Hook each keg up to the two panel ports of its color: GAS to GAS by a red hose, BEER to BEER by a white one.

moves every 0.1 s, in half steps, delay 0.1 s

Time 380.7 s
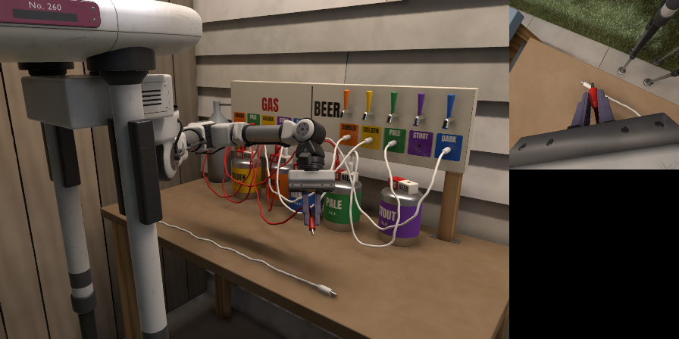C516 R533597467498589455400501508014e458559544

R577420576542520492500
R581422575542520492500
R583426575541520489500
R588426574539518487500
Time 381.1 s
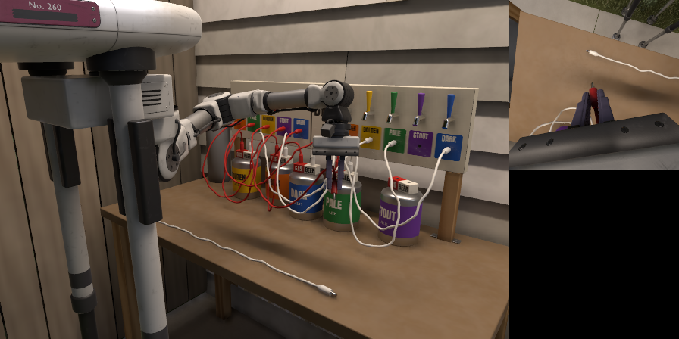C516 R549580483497599484403501523014e473538538

R589428576539518487500
R591430577539518487500
R593432577538516485500
R597436580538516483500
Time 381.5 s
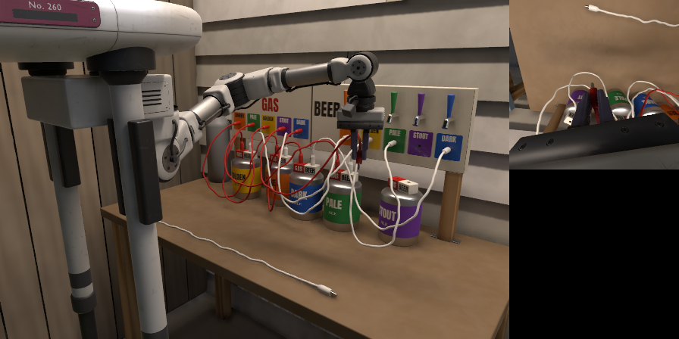C516 R568565498506599510407502536014e483524530

R598442584538518481500
R600452586538518481500
R599478588536514480500e535502474
R594510585534512482500e539532487
